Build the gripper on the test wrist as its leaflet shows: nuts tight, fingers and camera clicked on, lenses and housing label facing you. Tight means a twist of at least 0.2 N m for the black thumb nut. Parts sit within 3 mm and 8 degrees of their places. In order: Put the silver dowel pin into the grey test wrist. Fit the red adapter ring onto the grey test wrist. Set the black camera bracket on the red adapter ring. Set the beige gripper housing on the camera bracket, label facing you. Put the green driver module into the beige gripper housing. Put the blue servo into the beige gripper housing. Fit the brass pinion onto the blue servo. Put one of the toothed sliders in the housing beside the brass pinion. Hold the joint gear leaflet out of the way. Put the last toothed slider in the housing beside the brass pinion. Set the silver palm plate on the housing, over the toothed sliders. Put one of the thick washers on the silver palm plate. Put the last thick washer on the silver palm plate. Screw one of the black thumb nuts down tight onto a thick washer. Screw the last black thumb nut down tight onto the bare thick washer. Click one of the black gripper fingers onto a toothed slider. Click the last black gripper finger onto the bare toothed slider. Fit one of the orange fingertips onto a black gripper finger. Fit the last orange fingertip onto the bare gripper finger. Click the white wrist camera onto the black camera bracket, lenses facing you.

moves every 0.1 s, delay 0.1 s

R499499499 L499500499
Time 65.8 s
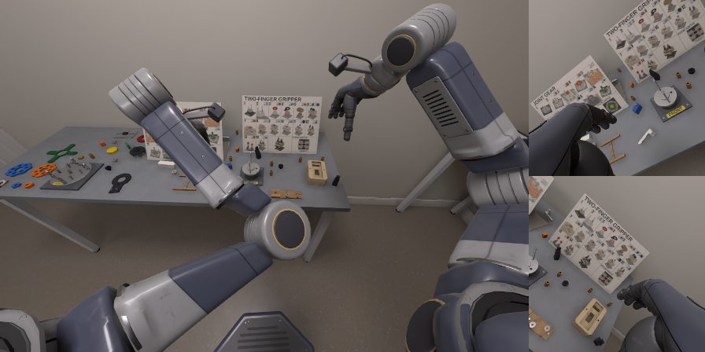C546 R553562362500600500496500600096t515488623i521606624m504606625r487607622l472604602e605555296 L455579349500600500504500400096t515512623i521394624m504394625r487393622l472396602e504569285 E497546

R499497499 L499497499
R498490498e499492501 L499491499e499491501
R498482498e500483501 L498483498e500483501
R499476498e499479501 L498476498e499479502
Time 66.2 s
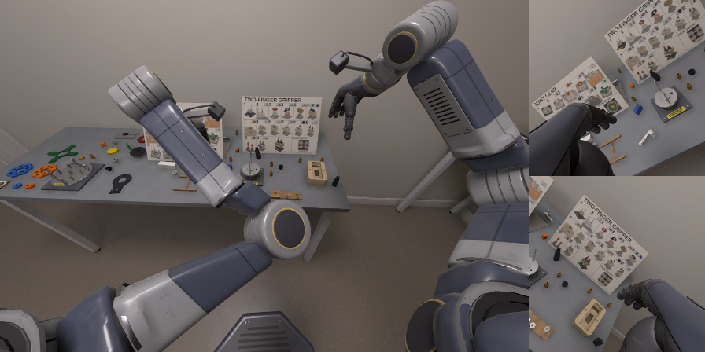C546 R553562362500600500496500600096t515488623i521606624m504606625r487607622l472604602e605556296 L455578349500600500504500400096t515512623i521394624m504394625r487393622l472396602e504570285 E497546

R499477498e499480501 L499476498e499480502
R499481499e499482501 L499481499e499482501
R499482499e499483501 L499483499e500483500
R499482499e499482501 L499482499e500482500
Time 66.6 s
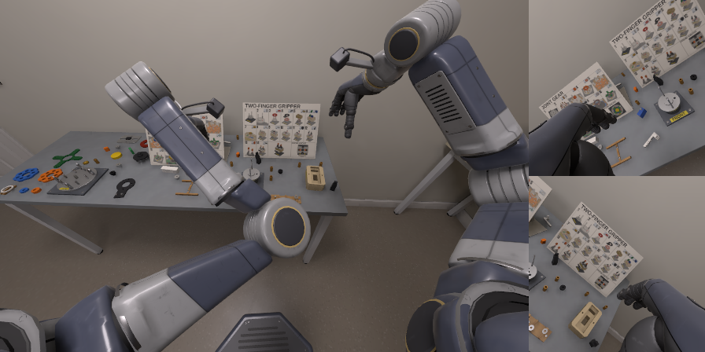C546 R553561362500600500496500600096t515488623i521606624m504606625r487607622l472604602e604555296 L455577349500600500504500400096t515512623i521394624m504394625r487393622l472396602e504569286 E497546

R499480499e499481501 L499481499e500481500
R499480499e499481501 L499480498e500481500
R499483498e500483500 L499483498e500483500
R499490498e501489499 L499491499e500489499
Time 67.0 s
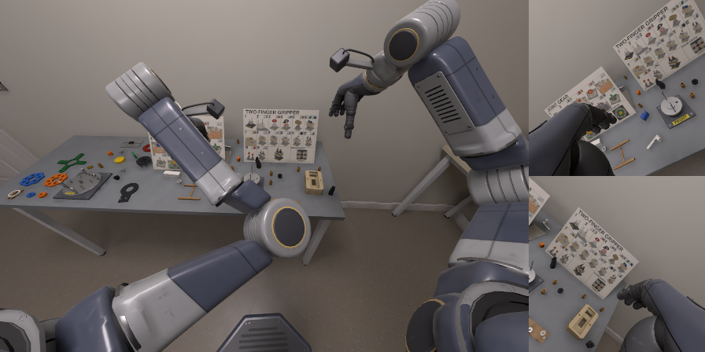C546 R553561362500600500496500600096t515488623i521606624m504606625r487607622l472604602e604555296 L455577349500600500504500400096t515512623i521394624m504394625r487393622l472396602e504569286 E497546

hold
hold
hold
hold
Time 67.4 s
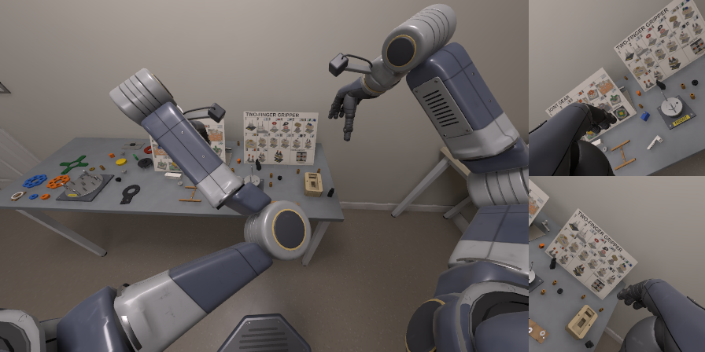C546 R553563362500600500496500600096t515488623i521606624m504606625r487607622l472604602e605555296 L455579349500600500504500400096t515512623i521394624m504394625r487393622l472396602e504569285 E497546

hold
hold
L497497500501501501500
L496494504503502502500e495503505
L494490508505503504500e493507507
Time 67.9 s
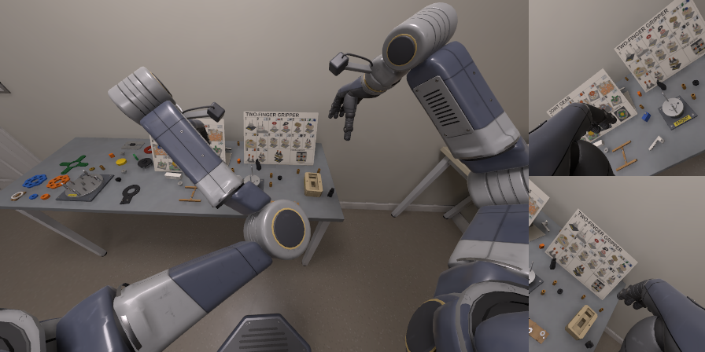C546 R553562362500600500496500600096t515488623i521606624m504606625r487607622l472604602e605555296 L455578350499600501503501400096t515512623i521394624m504394625r487393622l472396602e504569286 E497546

L492487511506504506500e491508509
L490485514507505508500e487509512
L490483516508507510500e483512514
L489481517508509512500e479514516
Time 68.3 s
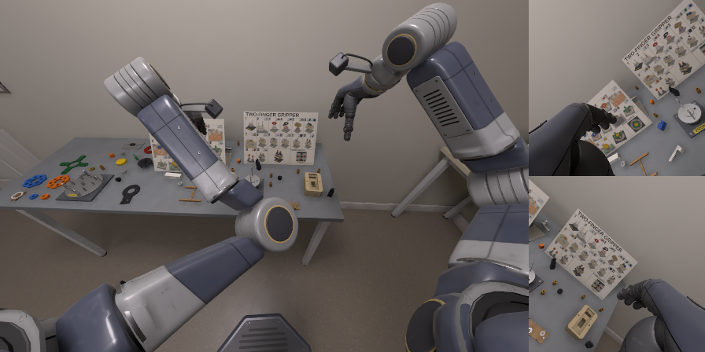C546 R553562362500600500496500600096t515488623i521606624m504606625r487607622l472604602e605555296 L451572356489599511496510401096t515512623i521394624m504394625r487393622l472396602e500572289 E497546

L489481518508510513500e476515517
L490481520508511515500e472518517
L490483521508512517500e468518517
L488485520507512517500e465518516
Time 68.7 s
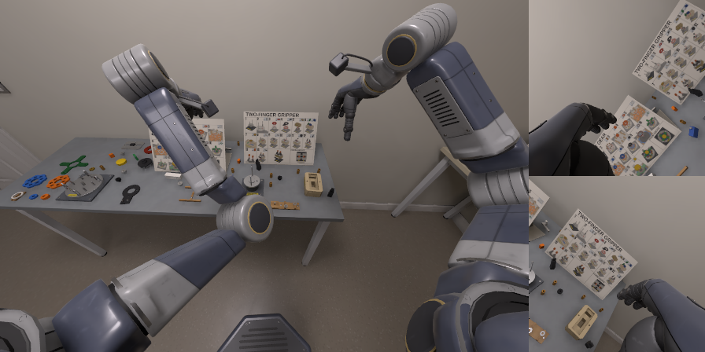C546 R553562362500600500496500600096t515488623i521606624m504606625r487607622l472604602e605555296 L446564366470592526477519405096t515512623i521394624m504394625r487393622l472396602e489579297 E497546

L486488519506511517500e460519515
L484491518505508516500e456519513
L480494515505505513500e454517510
L474495511506503509500e451515508
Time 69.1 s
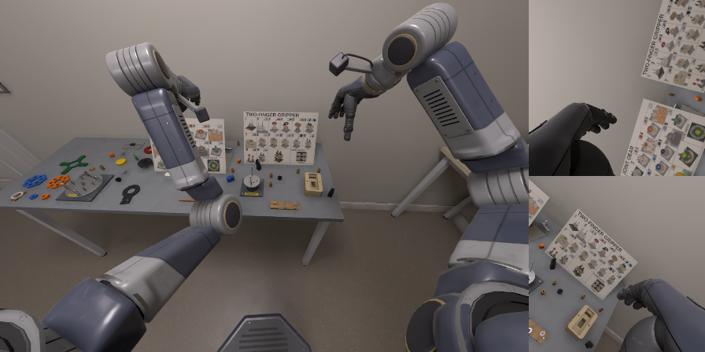C546 R553562362500600500496500600096t515488623i521606624m504606625r487607622l472604602e605555296 L440559375452579538458518411096t515512623i521394624m504394625r487393622l472396602e472587303 E497546

L470494507506500505500e449514505
L467494503507497502500e448511501
L465495500507495499500e448510497
L465497498507494498500e447509493
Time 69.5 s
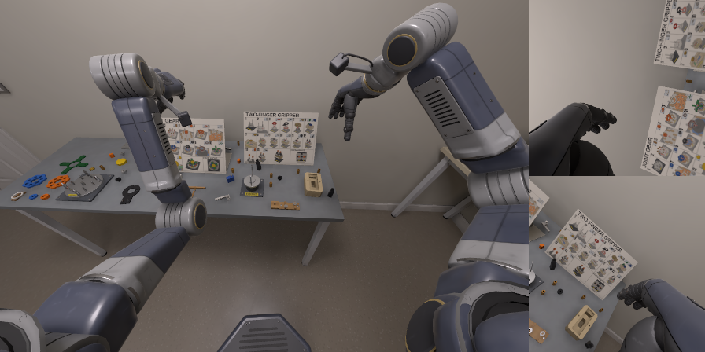C546 R553562362500600500496500600096t515488623i521606624m504606625r487607622l472604602e605555295 L427556378446572544459523412096t515512623i521394624m504394625r487393622l472396602e450593306 E497546

L466501496506494497500e448509488
L468507494505495496500e450509483
L469513492503496495500e451509479
L471517490501496494500e454508476
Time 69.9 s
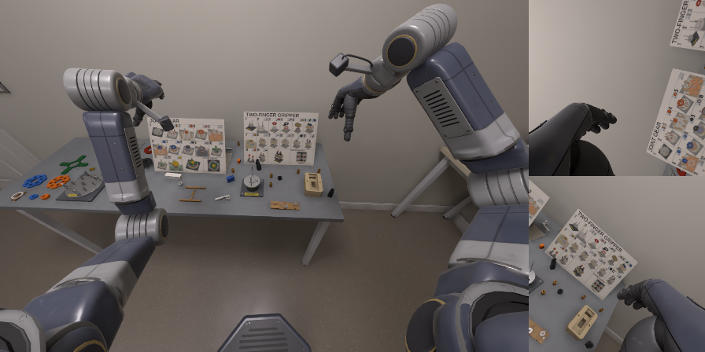C546 R553563362500600500496500600096t515488623i521606624m504606625r487607622l472604602e605555295 L412558377446571545468532411096t515512623i521394624m504394625r487393622l472396602e427597301 E497546

L472521489500496493500e457507472
L474525487499497492500e461506469
L476529484497496491500e465506467
L477531482497495490500e468505466
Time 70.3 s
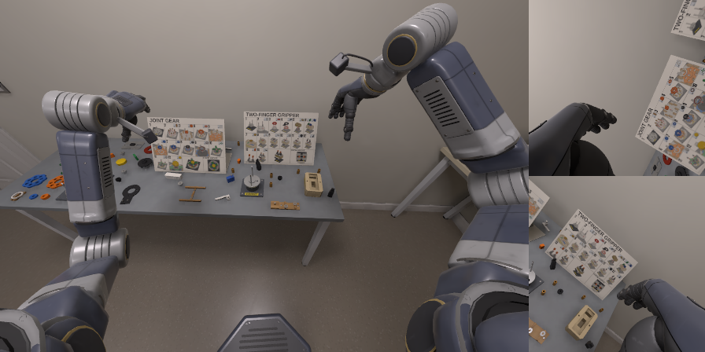C546 R553562362500600500496500600096t515488623i521606624m504606625r487607622l472604602e605555296 L401569372451577541477534409096t515512623i521394624m504394625r487393622l472396602e408600288 E497546

L479532481497495489500e472505465
L480532479496495488500e477503465
L482531478496495488500e480502465
L485531477496494488500e484503466
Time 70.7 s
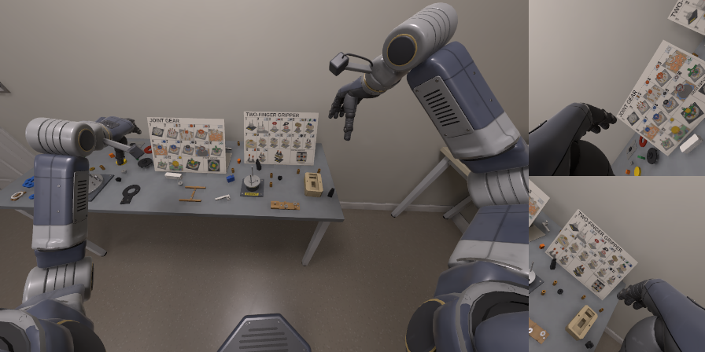C546 R553562362500600500496500600096t515488623i521606624m504606625r487607622l472604602e605555296 L392584364462586533490532406096t515512623i521394624m504394625r487393622l472396602e395603273 E497546

L488530477496494487500e487502469
L490528478496494487500e490502470
L492526478496494488500e492501472
L494524479496494489500e494501475
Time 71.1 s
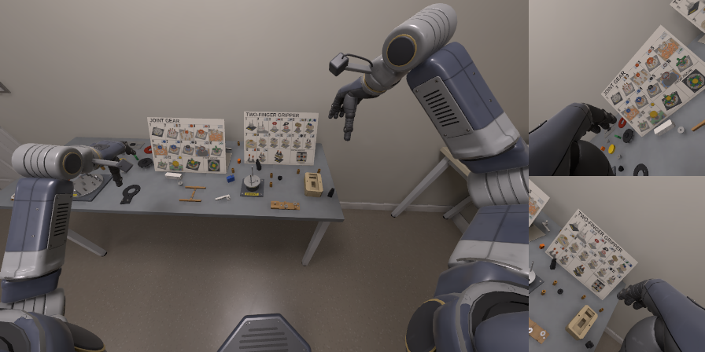C546 R553562362500600500496500600096t515488623i521606624m504606625r487607622l472604602e605555296 L387597354477594525504527404096t515512623i521394624m504394625r487393622l472396602e389604258 E497546

L495521481497495490500e496501477
L496518483498495491500e497501480
L498515485498496492500e498501484
L499512487498497493500e499500487
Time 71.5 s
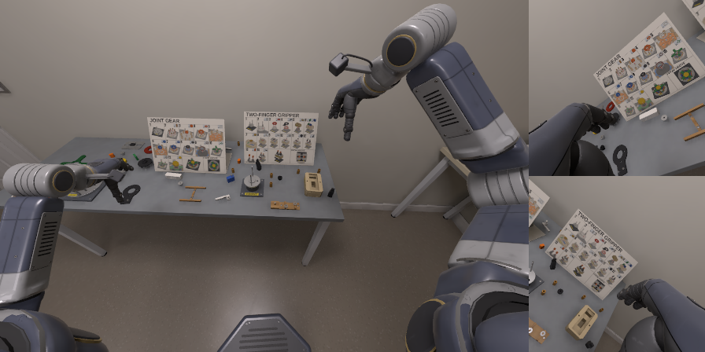C546 R553562362500600500496500600096t515488623i521606624m504606625r487607622l472604602e605555296 L385607346489597519516521404096t515512623i521394624m504394625r487393622l472396602e388605247 E497546

L500509490498497494500e499499490
L500506492499498496500e500500494
L500503495499499498500e500500497
Le499499500
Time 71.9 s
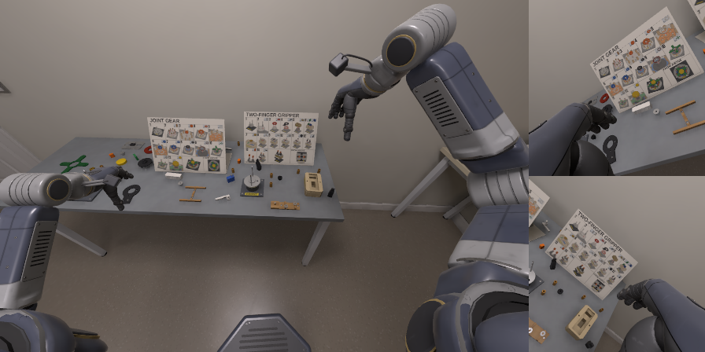C546 R553562362500600500496500600096t515488623i521606624m504606625r487607622l472604602e605555296 L385611342496598517521518404096t515512623i521394624m504394625r487393622l472396602e388605242 E497546

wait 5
L501499498
hold
hold
hold
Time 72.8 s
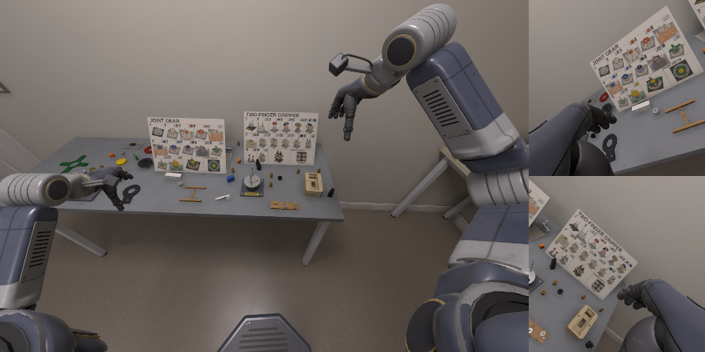C546 R553562362500600500496500600096t515488623i521606624m504606625r487607622l472604602e605555296 L385611342496599517521517404096t515512623i521394624m504394625r487393622l472396602e387605241 E497546

hold
Li498500500m500512501r500507501l500501501
Li496500500m500543488r500533498l502518507
Li495500500m501559464r502562474l505549500
Lm502545454r502555453l507563474
Li498500500m502521465r503532452l505544454
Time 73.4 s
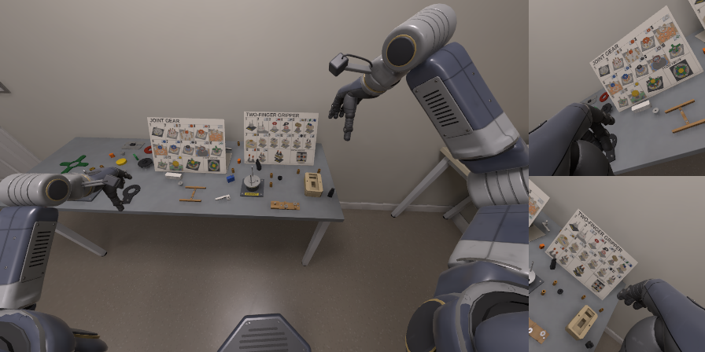C546 R553562362500600500496500600096t515488623i521606624m504606625r487607622l472604602e605555296 L385611342496599517521517404077t515512623i517395624m505446603r487443609l474431608e387605241 E497546

Lm501505485l503517458
Lm501502493r500501491
Lm500500495r500500497l501500496
R503502497 L505500498t500493501i500507501r500499495l500499498
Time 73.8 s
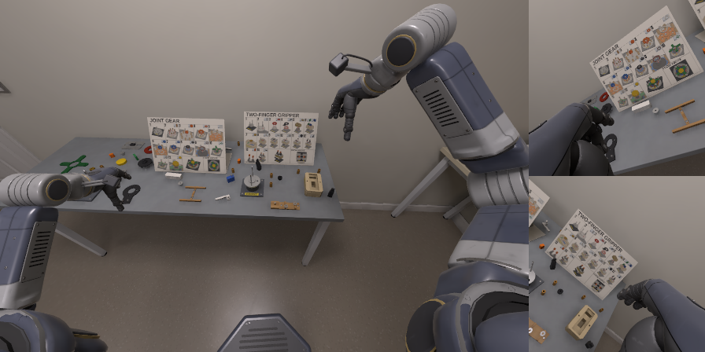C546 R553562362500600500496500600096t515488623i521606624m504606625r487607622l472604602e605555296 L385611342496599517521517404072t515512623i516395624m506457577r490460571l478462561e387605241 E497546

R508508493501501500500 L514501497500502500500t500488501i500511501
R516516489502502500500 L527504496500504500500t500487501i500512501
R525524484502502500500 L540506494499506500500t500487500i500513500
R530529480503502500500 L548508493499507500500t500487500i500514500e507508502
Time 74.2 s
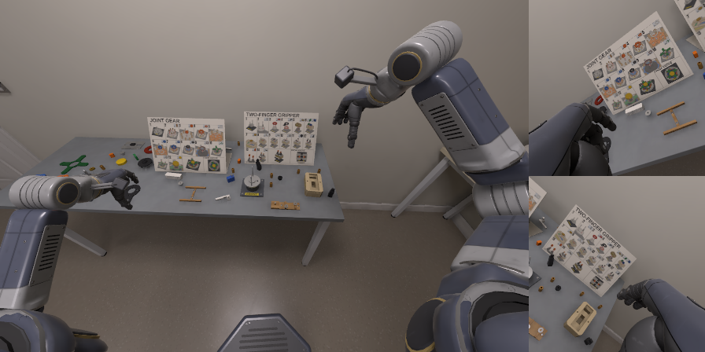C546 R558568359500600502497498600096t515488623i521606624m504606625r487607622l472604602e609559293 L394613341497599516517517403053t515500624i516407625m506456574r490460566l478461560e389607241 E497546

R532531479503503500500 L550508493499508500500t500487500i500513500e506507504
R532531479503503500500 L551509493498508500500t500487500i500513500e507507508
R531532478503503500500 L551509493498508500500t500489500i500512500e508507511
R531532478503503500500 L551509494499508500500t500491500i500512500e509507512
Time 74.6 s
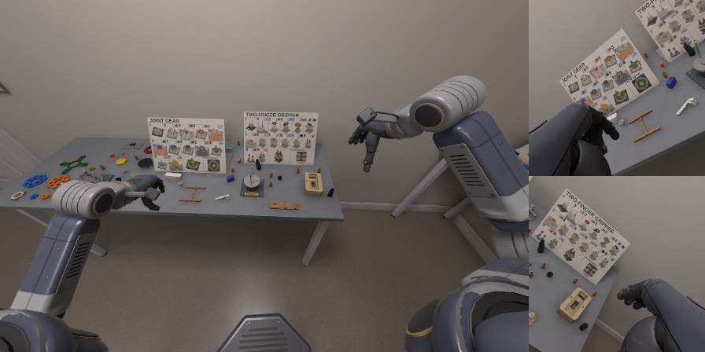C546 R571582351500600507502493600096t515488623i521606624m504606625r487607622l472604602e617574277 L416616338498599514505515401029t515484624i516424625m506456574r490460566l478461560e392611243 E497546

R531532479502503500500 L551510493499508500500t500492500i500510500e509506513
R531532479502503500500 L551509493498508500500t500491500i499504500
R531532478503503500500e494533452 L551509493498508500500t500498499i500503499
R531532478503503499500e489531452 L551509493499508499500t501485496i502517495m500500498r500500498l501500498
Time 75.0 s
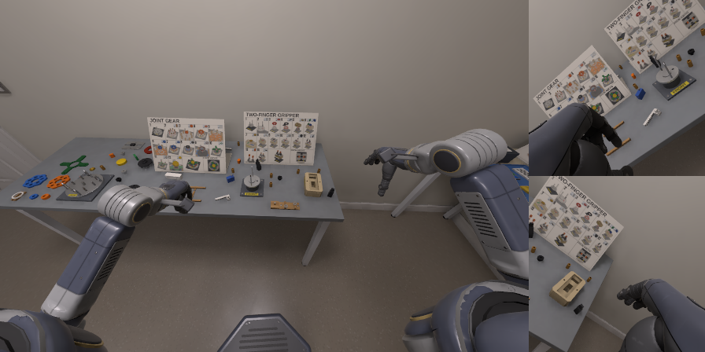C546 R585596342500599511506489599096t515488623i521606624m504606625r487607622l472604602e618590257 L439621336500599512493512401014t515474624i515434625m506456574r490460566l478461560e396614249 E497546

R531532479503503499500e483531454 L550509493499507499500t500499500i500501500m500500501r501500500l501500500
R530531479503503500500e479529458 L550509493498508500500t501487497i501510497m500500499r500500499l501500499
R528529480502503500500e472532466 L551510493498508500500t499505502i498492503m500500501r500500501l500500501
R524525484502503499500e466534480 L550510494499508500500
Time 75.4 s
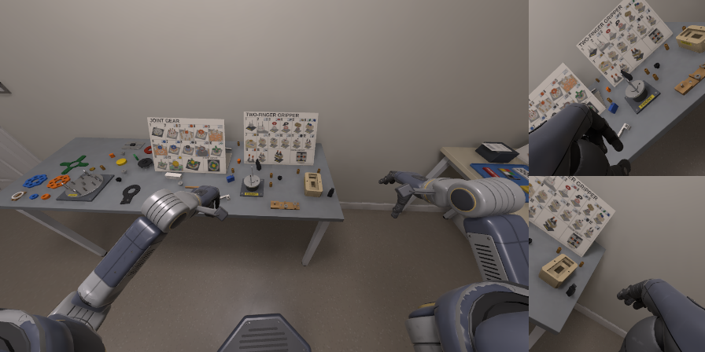C546 R599610333501599515511485598096t515488623i521606624m504606625r487607622l472604602e611603237 L461625333501600510481510402001t516465622i516443623m506456574r490460565l479461559e401616259 E497546

R517518488e469529492 L550509494499508500500t499507502
R510510492501501500500e480519498 L550509493499508500500i500497500
R504504496e492508500 L551509493499508500500
Re499501501 L551509493499508500500
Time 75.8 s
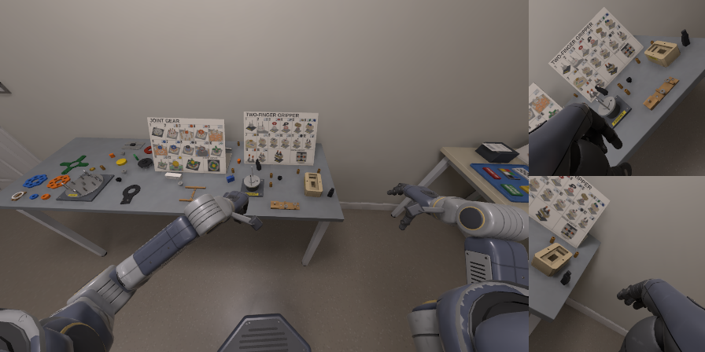C546 R606617329502598518513482598096t515488623i521606624m504606625r487607622l472604602e598616231 L484629330502600507469507405010t515471624i515436625m506456574r490460566l478461560e410616271 E497546

L550509493499508500500
L550509493499507500500
L551509493499507500500e531494525
L550509493500508500500e531491523
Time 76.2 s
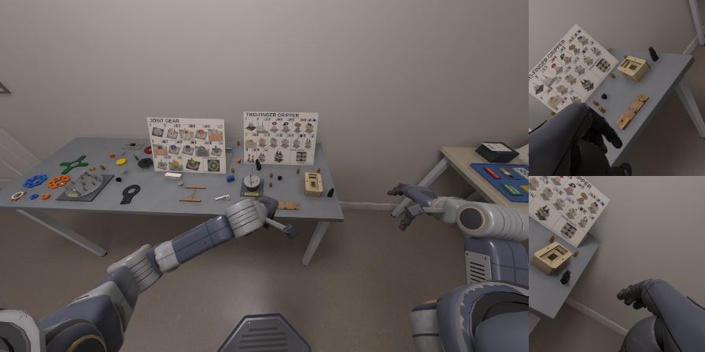C546 R606618329502598517513482598096t515488623i521606624m504606625r487607622l472604602e598616231 L507634327501600505459505409010t515472624i516436625m506456574r490460566l478461560e422615283 E497546

L550509493499508500500e533492520
L550508493499508500500e536491518
L550508493499508500500e536490515
L550509493499508499500e537489512
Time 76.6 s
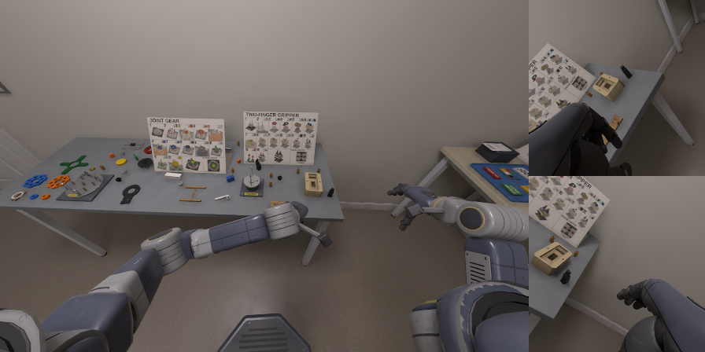C546 R606618328502598517513483598096t515488623i521606624m504606625r487607622l472604602e598616231 L530638324500600503448503415010t515472624i516436625m506456574r490460566l478461560e438611293 E497546

L550509493499508499500e538489510
L549508494499508500500e539488507
L547508494499507500500e539487504
L540507494500506499500
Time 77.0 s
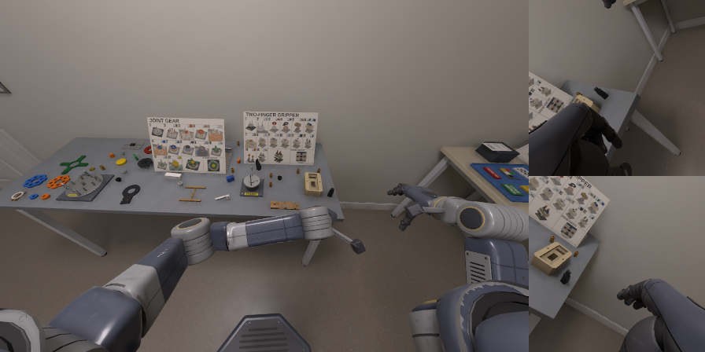C546 R606618328502598517513482598096t515488623i521606624m504606625r487607622l472604602e598616231 L552642321500600500438500422010t515472624i516436625m506456574r490460566l478461560e455605298 E497546

L528505496500505499500
L515502498
L505500499
hold
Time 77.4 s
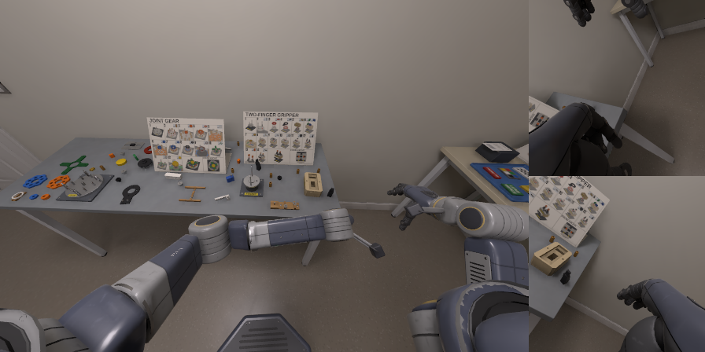C546 R605618328502598517513482598096t515488623i521606624m504606625r487607622l472604602e597616231 L563644320500600500434500425010t515472624i516436625m506456574r490460566l478461560e466602297 E497546

hold
hold
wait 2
R499498498 L498500499500501500500
R498498498 L497500499
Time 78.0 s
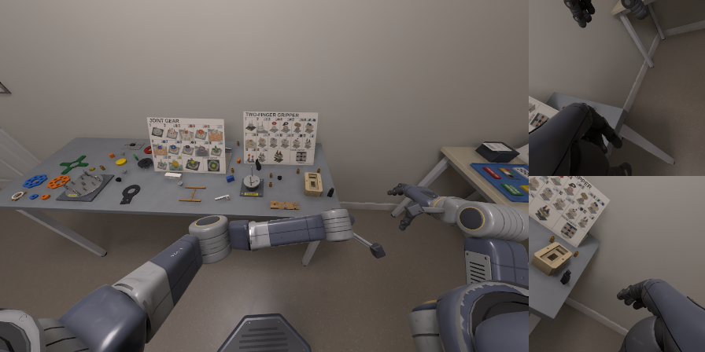C546 R605618328502598517513482598096t515488623i521606624m504606625r487607622l472604602e597616231 L563644320500600500434500425010t515472624i516436625m506456574r490460566l478461560e466602297 E497546

hold
hold
hold
B501501500
B506506499
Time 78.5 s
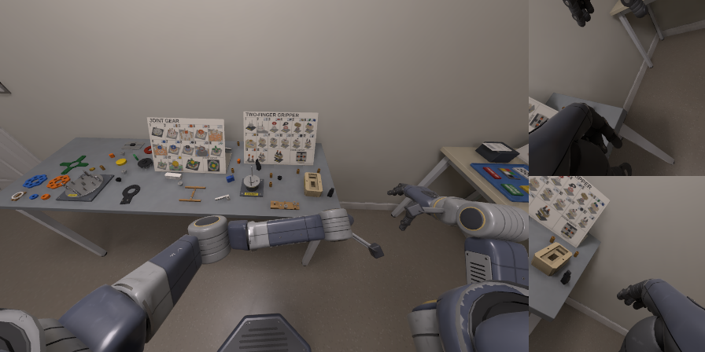C546 R605617328502598517513482598096t515488623i521606624m504606625r487607622l472604602e598616231 L563644320500600500433500426010t515472624i516436625m506456574r490460566l478461560e466602297 E497546

B514514497
B522522495
R495499502 B529529493
B535535492
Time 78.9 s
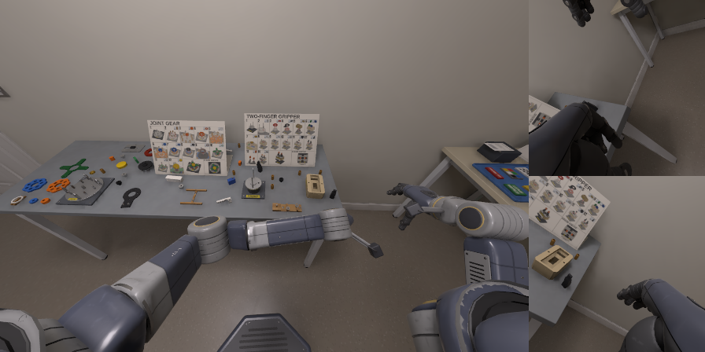C546 R604617329502598518513482597096t515488623i521606624m504606625r487607622l472604602e596616232 L562644321500600500433500426010t515472624i516436625m506456574r490460566l478461560e464602299 E497546

B540539491
B544542490
B546545490
B546546490
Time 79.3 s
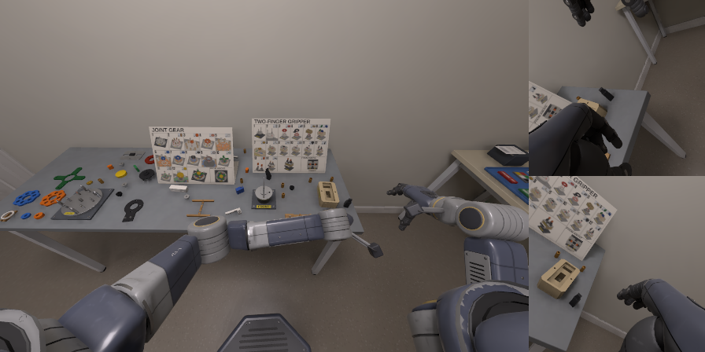C546 R605617329502598517513482598096t515488623i521606624m504606625r487607622l472604602e597616231 L563644320500600500433500426010t515472624i516436625m506456574r490460566l478461560e466602298 E497546

B546545490
B544543490
B541540491
B536536492
